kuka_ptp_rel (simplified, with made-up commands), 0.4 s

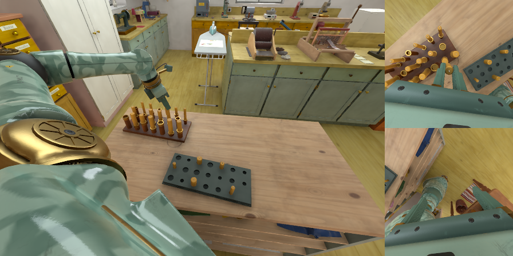R joints 142 74 -119 125 -110 121 -172, 329 -336 368, 0 1 -100, 0 -100 -1, 110. L joints 47 95 -54 102 114 -72 13, 399 530 218, 31 -7 -95, -25 -97 0, 17. Torso joints 432. Base. Camera 95 58 613, 50 51 -70, 71 -70 0

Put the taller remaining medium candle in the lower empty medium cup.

L: PTP_REL {A1 -0.57, A2 0.85, A3 -1.26, A4 -18.00, A5 10.98, A6 -1.78, A7 -20.09}
L: GRIP(0.0)
